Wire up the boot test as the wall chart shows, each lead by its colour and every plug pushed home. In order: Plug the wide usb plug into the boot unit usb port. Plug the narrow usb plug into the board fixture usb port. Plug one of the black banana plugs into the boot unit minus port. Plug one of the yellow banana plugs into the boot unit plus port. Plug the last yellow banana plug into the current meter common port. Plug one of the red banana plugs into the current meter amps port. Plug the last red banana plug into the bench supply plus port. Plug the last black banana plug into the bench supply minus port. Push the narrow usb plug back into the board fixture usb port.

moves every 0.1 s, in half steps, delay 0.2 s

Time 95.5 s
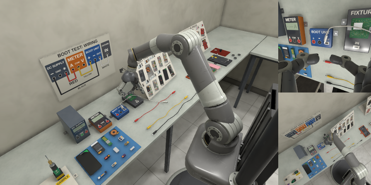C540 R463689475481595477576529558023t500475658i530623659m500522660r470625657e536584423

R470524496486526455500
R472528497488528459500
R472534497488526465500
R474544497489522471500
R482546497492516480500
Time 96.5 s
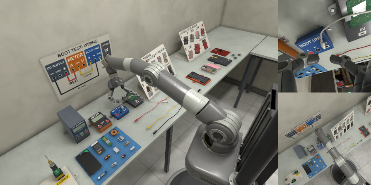C540 R454704475520590462596490526023t500475658i530623659m500522660r470625657e509623433

hold
hold
R500516500500498500500
R500532502498496500500
R498540502
R500538502500498500500
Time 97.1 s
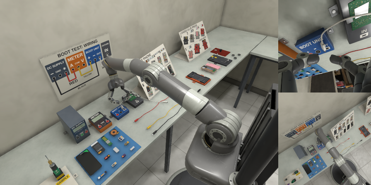C540 R454707475520590462596491527023t500475658i530623659m500522660r470625657e509626433

R500528500
R498520500
R500516500
R500512500
R500506500
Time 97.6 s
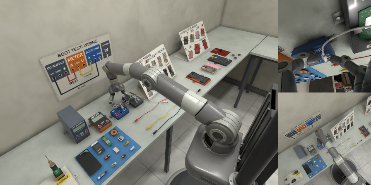C540 R454716475521590462595490529023t500475658i530623659m500522660r470625657e508630434

hold
hold
Rt500502501i500502498m500496500
Rt500503501m500495500
Rm500495500
Rt500503501m500495500
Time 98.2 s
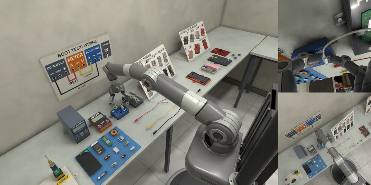C540 R453716475520590462595491529020t500477657i530622659m500521660r470625657e508630434

Rt500503501m500495500
Rt500503501m500495500
R504506501t500503501m500495500
Rt500503501m500495500
Rt500504501m500495500
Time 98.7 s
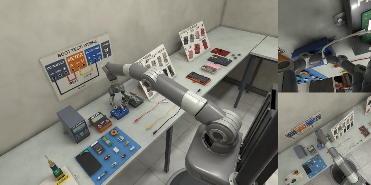C540 R453716475520590462595491529009t500481657i530622660m500513660r470625657e508630434

Rt500502499m500495497r500499501
Rt500508495i500499500m500486490r500494505
Rt500514491i500496504m500477483r500493506
R504504501t500515490i500493506m500475482r500493506
R502496500t500516491i500493506r500492506
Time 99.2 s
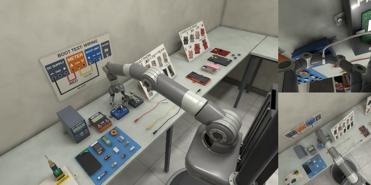C540 R453716475520590462595491529003t500483657i530620661m500509659r470622659e508630434

R500490500i500492506r500492506
R500486500t500514493i500492506m500477486r500492506
R500482500t500511494i500494504m500481489r500492505
R500476500t500508496i500495503m500486493r500492505
R500468500t500506497i500498501m500489494r500492505
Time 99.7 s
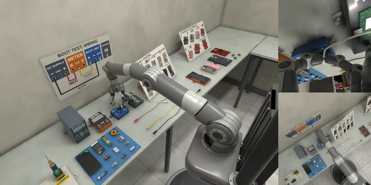C540 R454714475520590462595490529001t500484657i530609669m500509659r470611668e508629434

R500466500i500498501r500492505
R502468500i500497501
R500482500t500507496i500497502r500497501
R500494500i500497502
Ri500496502
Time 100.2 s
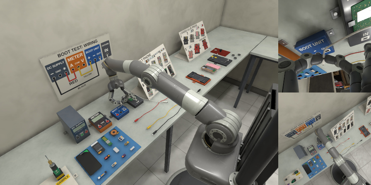C540 R454706475520590462595491529002t500484657i530604672m500509659r470600675e509625433

Ri500499500r500497501
hold
R500492500i500499500r500495502
R500484500502502500500i500496502
R504484501510506500500
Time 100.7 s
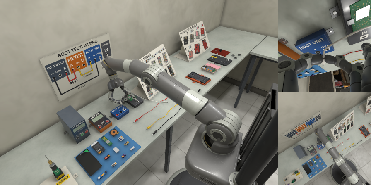C540 R454706475520590462595491529002t500484657i530602673m500509659r470597675e509625433

R508490500518512500500i500496502
R507494497526516501500t500508496m500487493
R507496495532518502500t500510495m500484491
R505496495534518503500t500511494i500498500m500482489
R505496495535518501500t500513492m500479487e511434443
